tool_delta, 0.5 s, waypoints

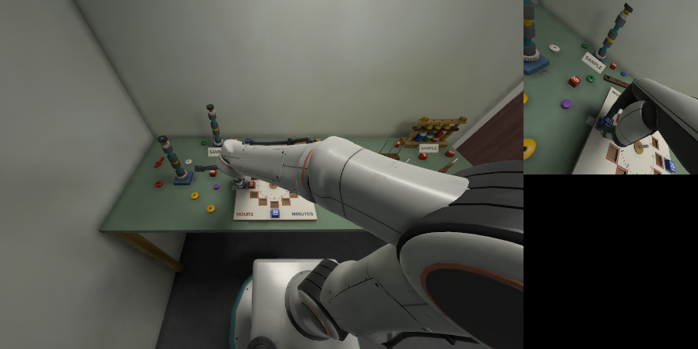R -86 571 448, 0 100 0, 0 0 100, 8, tips 21 46 177, 22 88 178, 10 64 90, -15 61 80, -31 59 72. Base. Head 0 50. Camera 1410, 0 77 64, 100 0 0

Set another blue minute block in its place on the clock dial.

R500500510500500500492t501515496i502485496m500500500r500500500l501499501 B500500500 E501500
